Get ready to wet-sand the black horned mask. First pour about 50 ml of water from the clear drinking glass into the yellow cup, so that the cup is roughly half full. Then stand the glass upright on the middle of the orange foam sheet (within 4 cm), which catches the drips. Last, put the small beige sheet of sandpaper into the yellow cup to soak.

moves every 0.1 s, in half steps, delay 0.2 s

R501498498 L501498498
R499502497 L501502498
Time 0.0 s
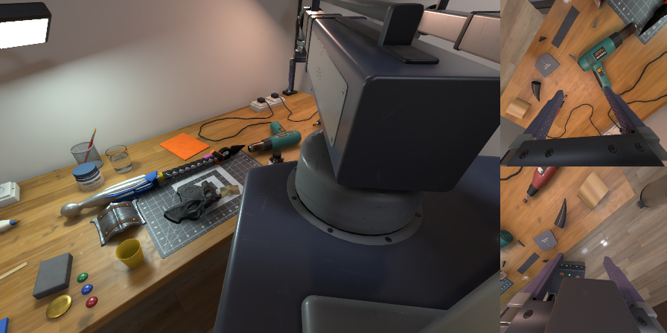C538 R637585477500600500599500487080e634522452 L552585487500600500401500513080e549522462

R499512497e500514500 L501512498e500514500
R498528499e500530500 L498528499e500530500
R500544500e500542500 L498544499e498542499
R500558500e500550500 L498558499e500550500
R501564498e500552500 L501564498e500552500
R499564497e500552500 L501564498e500552500
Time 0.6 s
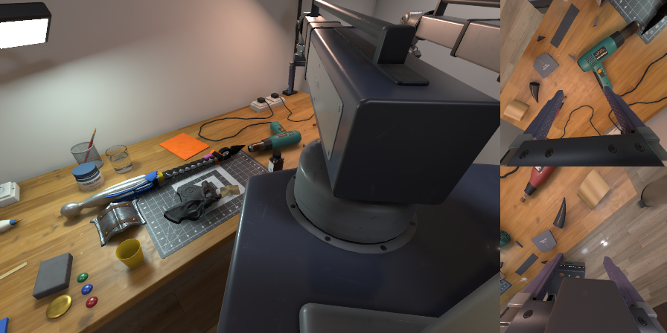C538 R637591477500600500599500487080e634530452 L552591487500600500401500513080e549530462

R499562497e500550500 L501562498e500550500
R498562499e500550500 L499562497e500550500
R500562500e500552500 L499562497e500552500
R501560498e500550500 L499560497e500550500
R501560498e500552500 L500560500e500552500
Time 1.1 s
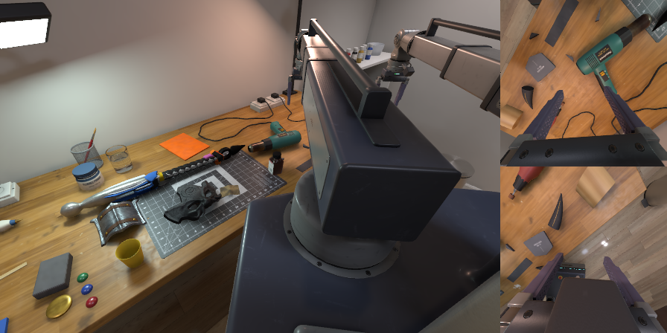C538 R637604477500600500599500487080e634542452 L553604487500600500401500513080e549542462

R499554497e500552500 L500554500e500552500
R498542499e500546500 L500542500e500546500
R498524499e500528500 L499524497e500528500
hold
hold
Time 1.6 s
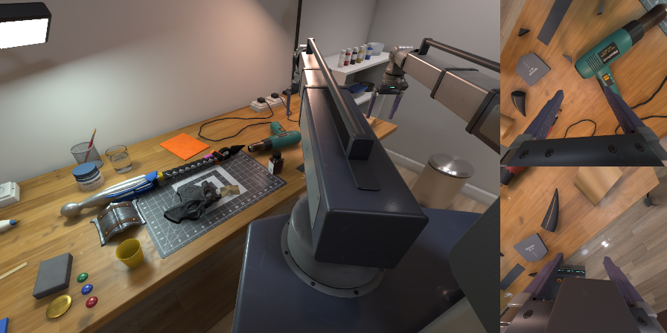C538 R637616477500600500599500487080e634553452 L552616487500600500401500513080e549553462

R501496498
hold
hold
R500498496 L491498495497502501500
R501498494 L478498491496506500500
R504498488 L453498483490512502500
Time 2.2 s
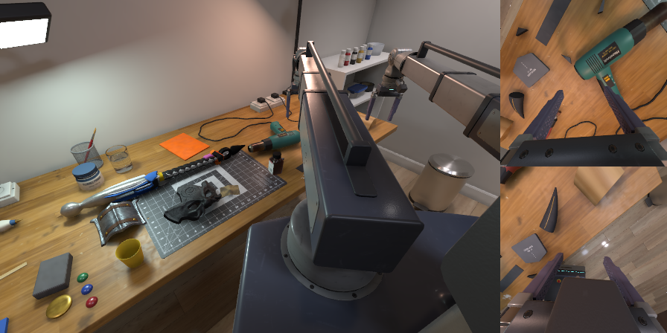C538 R637616477500600500599500488080e634553452 L552616487500600499401500513080e549553462

R506498485 L430496475483518503500
R507498481 L400492467477524506500
R509496478 L380488458471530508500
R511496474 L365484453469534511500
R513498471 L360480453469536513500
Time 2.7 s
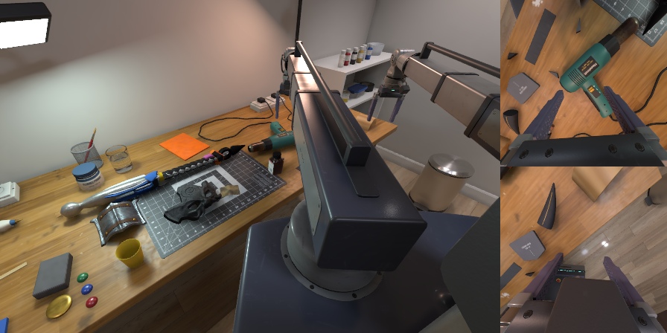C538 R638616473500600500599500488080e635553448 L534615481496599485404500528080e536553465

R514498469 L357476454469536516500
R516498465 L355472455469534516500
R516498464 L355470455472534519500
R517498462 L356468456475534519500
R517498459 L358466456477534519500
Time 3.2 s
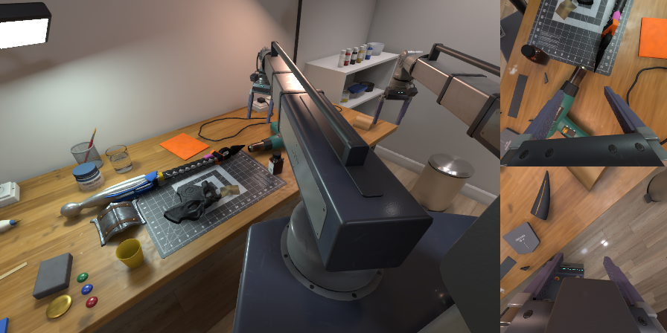C538 R642616466500600500599500487080e638553441 L501611470478591465416500554080e516553467

R517498457 L356466457479532519500
R517498457 L356466460482532518500
R519498458 L355468459485530517500
R519498458 L356470460487530516500
R519498458 L355472462490528515500
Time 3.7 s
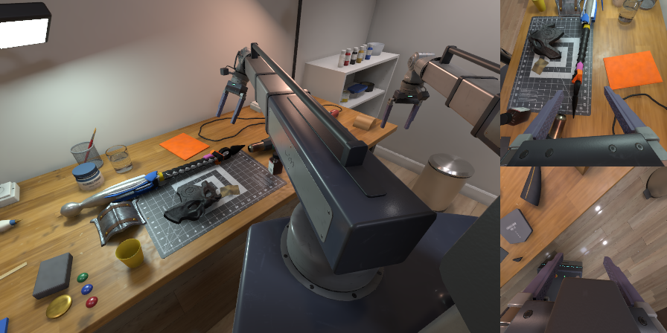C538 R646616457500600500599500488080e641553432 L467604460456580460433501574080e499553461

R518498460 L357474463491528513500
R518498460 L359476464494526512500
R517498462 L359478464495526511500
R516498464 L359480464496526512500
R516498465 L357482463497524510500
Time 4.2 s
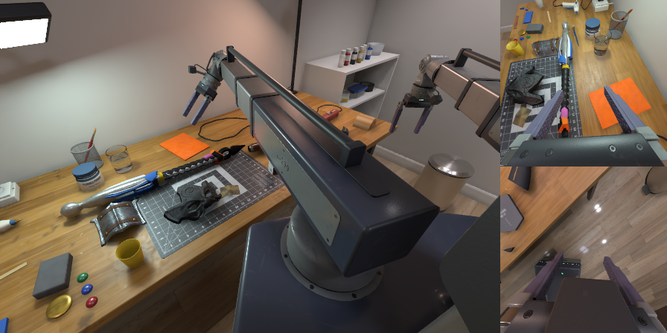C538 R650616448500600500599500488080e645553423 L433599451440572465450500587080e479553449

R514498469 L359482464497524510500
R513498471 L364484464498524508500
R510498476 L369484466498524508500
R509498478 L385486470498520508500
R508498484 L406486477499516506500
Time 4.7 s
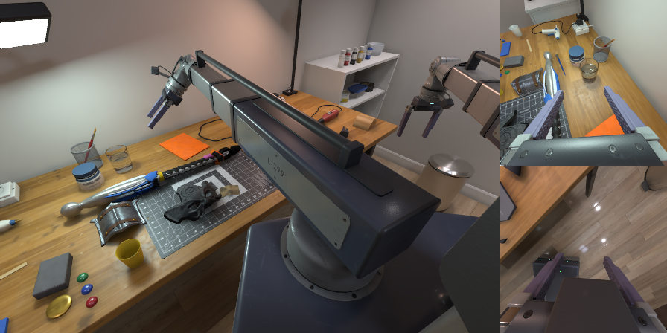C538 R653616441500600500599500488080e647553416 L401596442430567476468500595080e457553435

R506498488 L438490484499510506500
R505498491 L463492490500506504500
R503498495 L483494494499504502500
hold
hold
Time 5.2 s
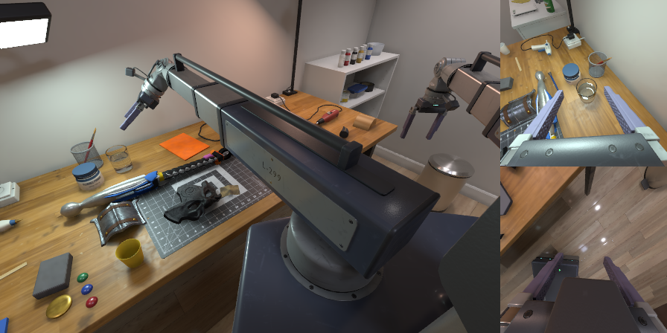C538 R654616438500600500599500487080e648553414 L386594439426565482476500597080e446553429

hold
L500496500
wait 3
L501498498
R501504498 L501504498
R500516500e500516500 L501514498e500516500
R500530500e500532500 L501528498e500532500
R500544500e500542500 L501542498e500542500
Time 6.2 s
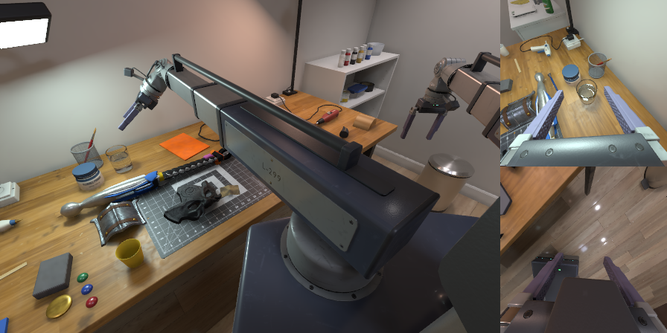C538 R655617438500600500599500487080e648554414 L386595438426565482477500597080e446554429

R501556498e500550500 L502554501e497550501
R501566498e500552500 L502564501e494552499
R503562499e500552500 L500560500e496552500
R502562501e500552500 L501558498e496552498
R500562500e500552500 L501554498e500552500
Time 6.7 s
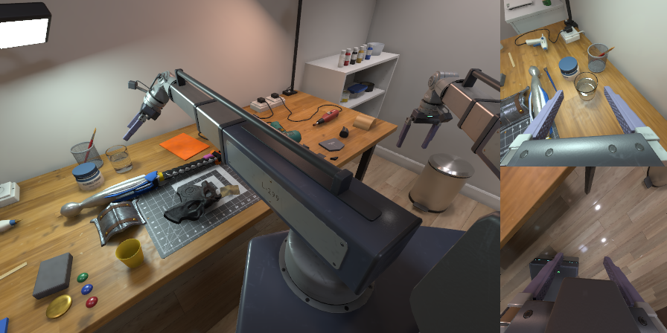C538 R654628438500600500599500487080e648566414 L386607439427566482477500597080e445566429

R500564500e500552500 L501556498e498552499
R501562498e501552498 L501554498e500552500
R501564498e501550498 L500556500e498550499
R501564498e500552500 L500556500e500552500
R500564500e500552500 L500556500e499552502
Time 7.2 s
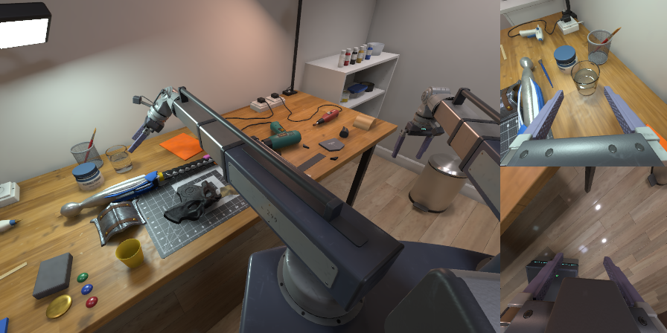C538 R655641438500600500599500487080e648578414 L386620438427566482477500597080e445578428

R500562500e500552500 L501554498e500552500
R500564500e500552500 L501554498e500552500
R501562498e500552500 L503554499e500552500
R501556498e500550500 L503548499e502550501
R501546498e500548500 L502538501e506548501
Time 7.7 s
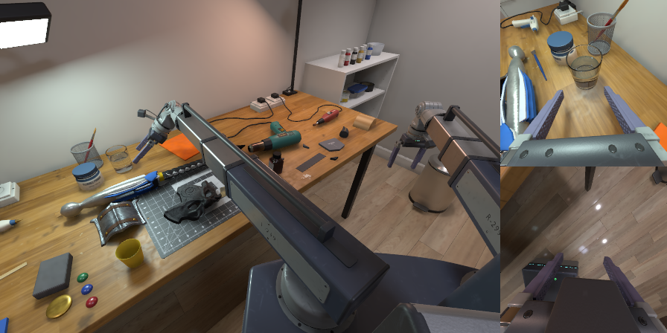C538 R654653438500600500599500487080e648591414 L386632438427566482477500597080e445591428

R502530501e500532500 L500522500e504532502
hold
L501498498
R501496498
hold
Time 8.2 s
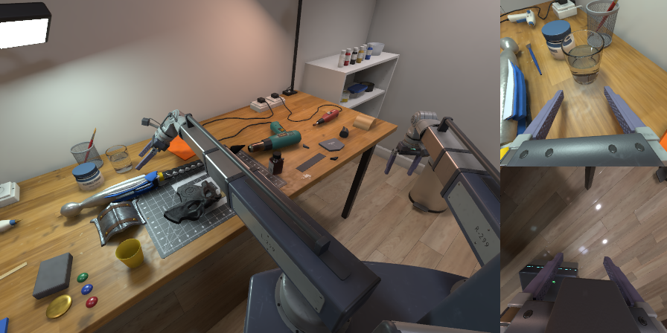C538 R655660438500600500599500487080e648597414 L386638438426564482477500597080e446597429

hold
L494498499
L483498498
L465496498
L450496497
L438496493
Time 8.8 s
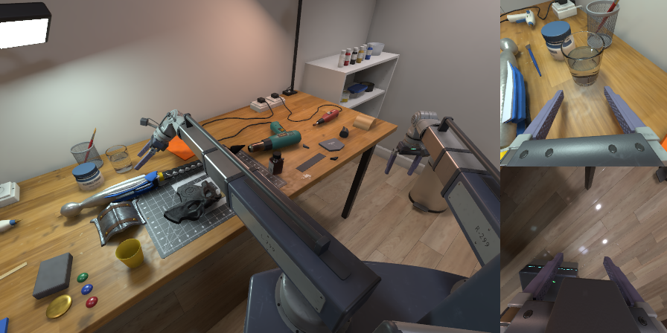C538 R655660438500600500599500487080e648597414 L383638438426565482477500597080e443597429

L432496488
L432496483
L442496486
L456496489
L472496493
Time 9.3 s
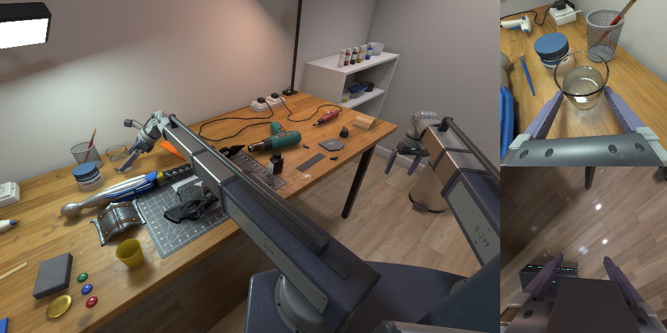C538 R655660438500600500599500487080e648597414 L368638436426564482477500597080e430597427

L487496495
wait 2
L502496501500500500460
L500496500500500500460
L500496500500500500460
hold
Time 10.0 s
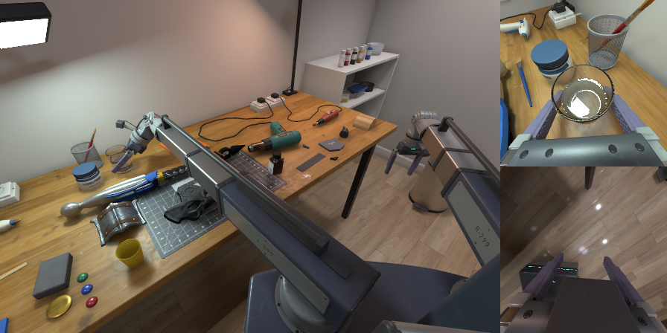C538 R655660438500600500599500488080e648597414 L364638435426564482477500597080e427597427

L503496499500500500460
L503496499500500500490
L503498499500500500490
L501498498500500500490
hold
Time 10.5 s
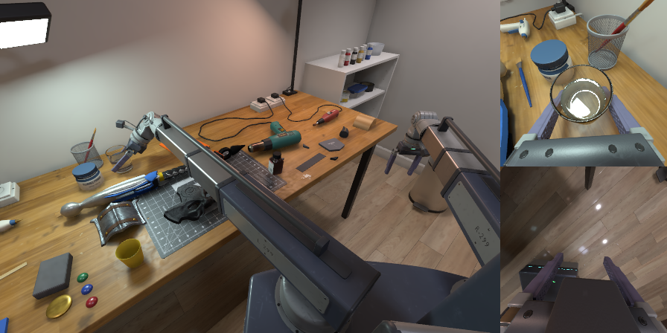C538 R655660438500600500599500488080e648597414 L364638435426564482476500597071e427597427

hold
hold
hold
hold
R500494500 L503494499
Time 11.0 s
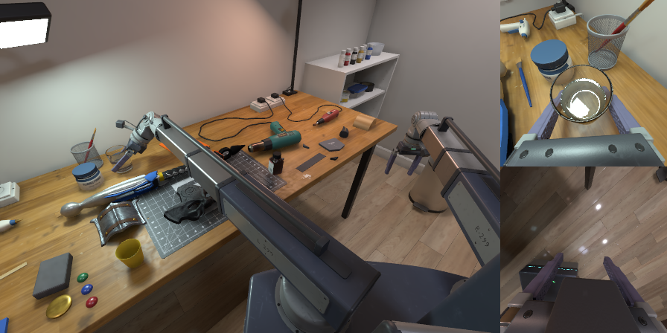C538 R655660438500600500599500487080e648597414 L364638435426564482477500597071e427597427

R500484500e500486500 L503482499e500486500
R501468498e500470500 L500466500e500470500
R501452498e501456498 L500448500e502456501
R501438498e500450500 L503434499e505450503
R501434498e500448500 L503430499e508448502
R503434499e500448500 L503432499e506448501
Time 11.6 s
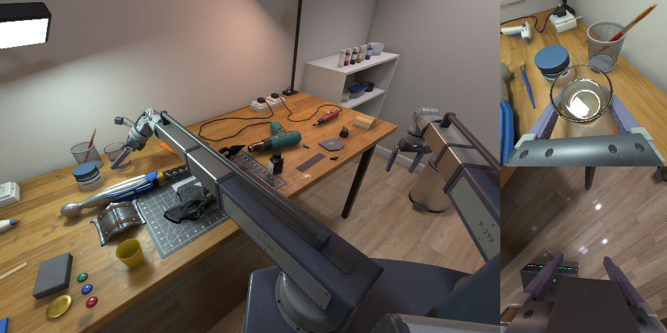C538 R654654438500600500599500487080e648590414 L364632435426564482476500597071e427590427

R503432499e500448500 L501434498e502448501
R503434499e500448500 L503438499e502448501
R501434498e500450500 L503438499e502450501
R501434498e500448500 L503438499e502448501
R500440500e500450500 L501446498e497450501
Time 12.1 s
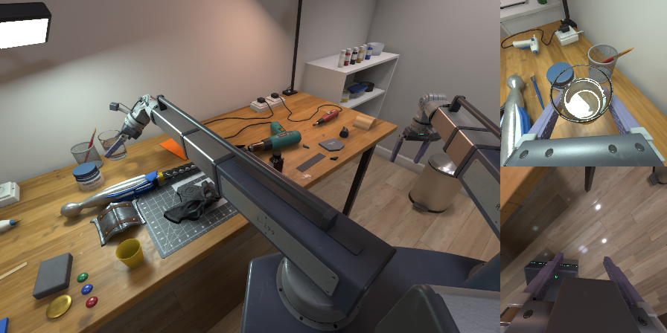C538 R655641438500600500599500487080e648577414 L364618435424563482477500597071e428577427

R500454500e500456500 L501458498e494456499
hold
hold
hold
R503500499 L508496493500498500500
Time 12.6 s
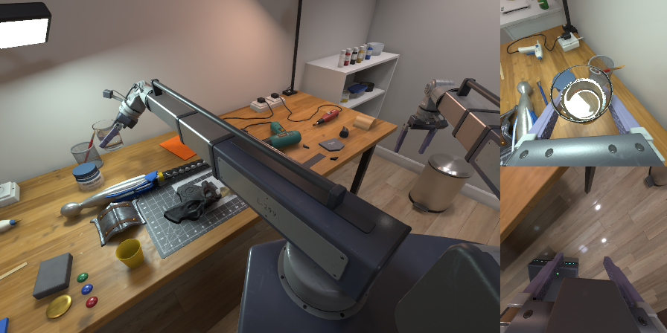C538 R654632438500600500599500487080e648569414 L364610435426564482476500597071e427569426

L515496483500496500500
L526496466500492500500
L537496449500490500500
L552494430500486500500
L564494414500482500500
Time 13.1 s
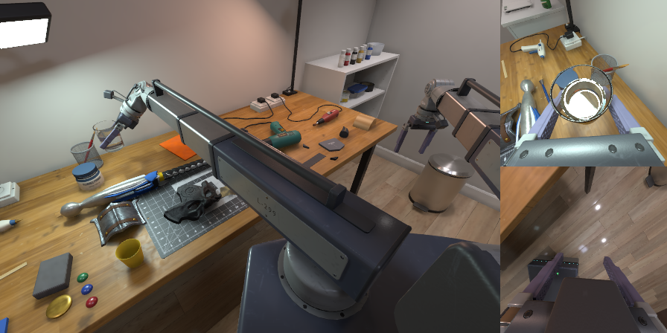C538 R654632438500600500599500487080e648569414 L367610431426564479473500596071e430569423

L577496398500478500500
L583496390501476498500
L586496385501476498500
L586496385500476500500
L586496385500476500500
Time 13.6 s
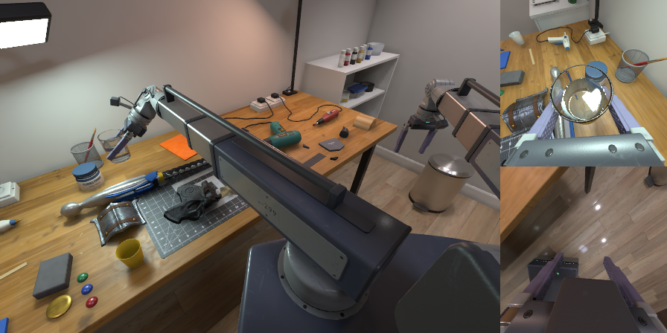C538 R655632438500600500599500487080e648569414 L383610410430564468459500591071e444569408

L585496386500474500500
L587498387501474498500
L587498387501474498500
L586506389503476495500
L582514396507478490500
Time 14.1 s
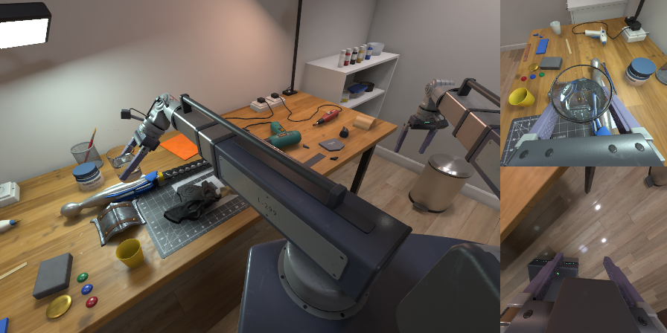C538 R655632438500600500599500487080e648569414 L404610383438564455441500581071e460569389

L566526419512482486500
L550532442515486483500
L539536459519490481500
L539538459520490479500
L543538457523490478500
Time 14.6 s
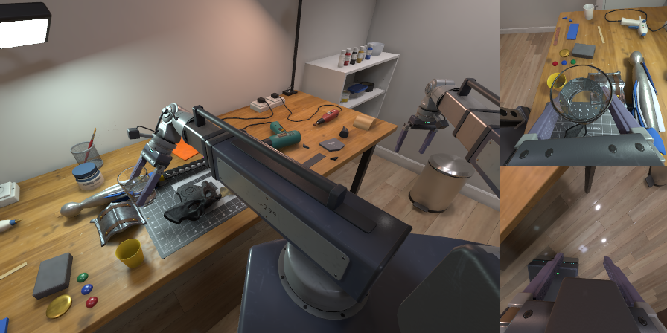C538 R655632438500600500599500487080e648569414 L420615363451573452430500571071e467569373

L543532455522488480500
L541524456517490484500
L532512465510492489500
L521504477505494496500
L513498489
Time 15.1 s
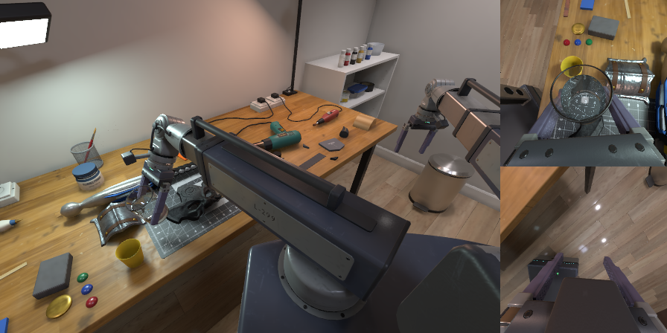C538 R655632438500600500599500487080e648569414 L429623353466586461424500565071e469569360

hold
hold
hold
hold
L499504497505500496500
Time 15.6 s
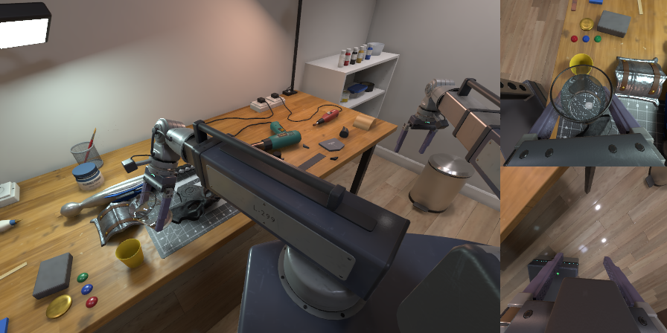C538 R655632438500600500599500487080e648569414 L431623351468586461423500564071e469569358

L496510494511500492500
L493518487516500486500
L492520485521500481500
L490522484524500479500
L490522484528500476500
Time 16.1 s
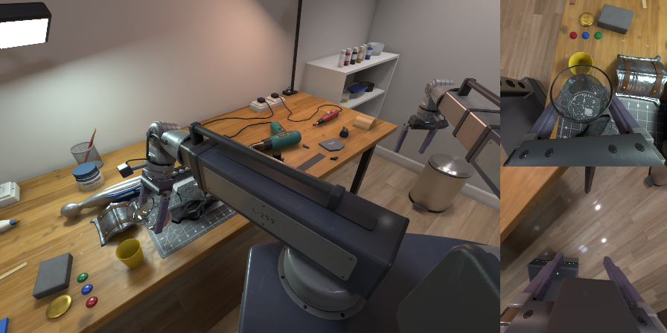C538 R655632438500600500599500488080e648569414 L430626350473591467423500564071e465569353

L495518488531500475500
L498514495531500475500
L502506501527500478500
L504502505523500481500
L504498505519500485500
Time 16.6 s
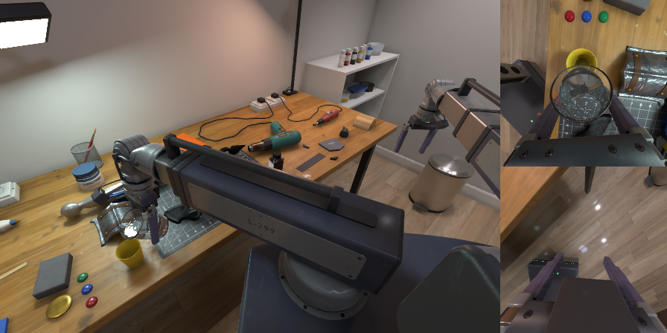C538 R655632438500600500599500487080e648569414 L428631347491599489423500564071e455569341

L505496503515500488500
L504496502509500491500
L504494502505500494500
L502494501504500497500
L502494501504500497500
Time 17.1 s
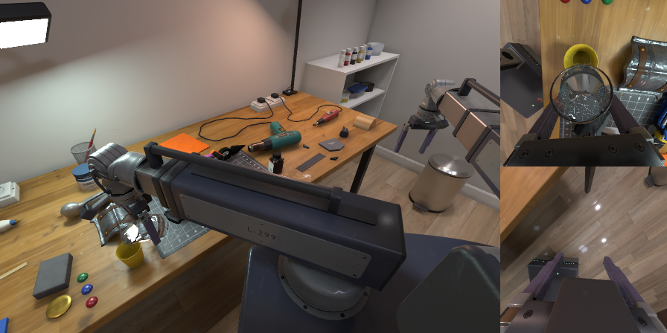C538 R655632438500600500599500487080e648569414 L429632348502600502423500564071e451569336

L502494501504500497500
L502494501504500497500
L503494499504500497500
L503494499504500497500
L502494501504500497500
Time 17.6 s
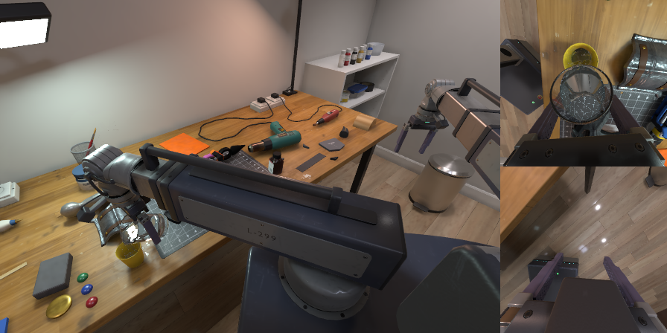C538 R655632438500600500599500487080e648569414 L429632348504600505423500564071e450569335

L502494501504500497500
L502494501504500497500
L502494501504500497500
L502494501504500497500
L500494500502500496500
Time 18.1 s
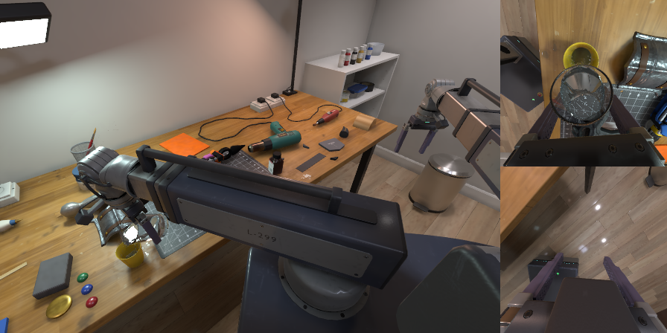C538 R655632438500600500599500487080e648569414 L430632348507599508423500564071e449569334

L500494500502500496500
hold
L501496498495500504500
L499498497487500511500
L498500495480500517500
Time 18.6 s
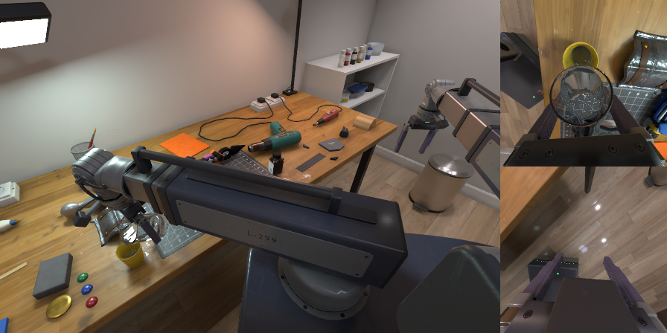C538 R655632438500600500599500487080e648569414 L429631348509599510423501564071e448569333

L496496495476500521500
L495494493475500523500
L493488492474500525500
L494482490471500526500
L492478489471500526500
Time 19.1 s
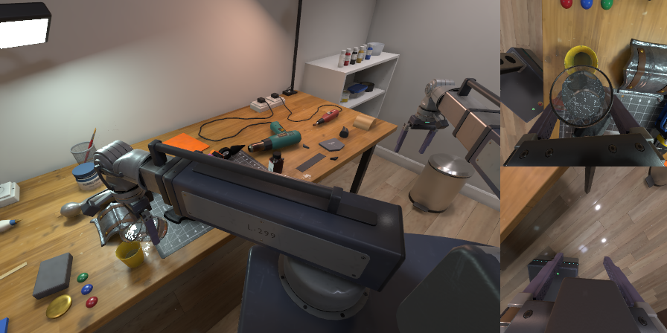C538 R655632438500600500599500487080e648569414 L428632347494600493423500564071e455569341

L492474489472500524500
L492472489473500522500
L494470490477500519500
L495472493480500517500
L495478493487500511500
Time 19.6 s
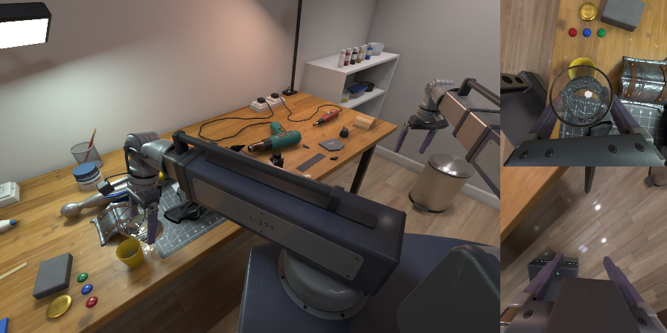C538 R655632438500600500599500487080e648569414 L426627344475592470423500564071e463569350

L496484495492500507500
L499490497496500503500
hold
hold
L502496501500500500500
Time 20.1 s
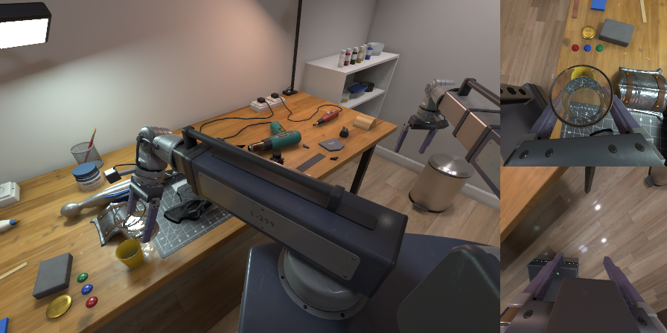C538 R655632438500600500599500487080e648569414 L425624343468587462423500564071e465569352

hold
hold
L499494502499500502500
L496490507496500503500
L492482516492500507500
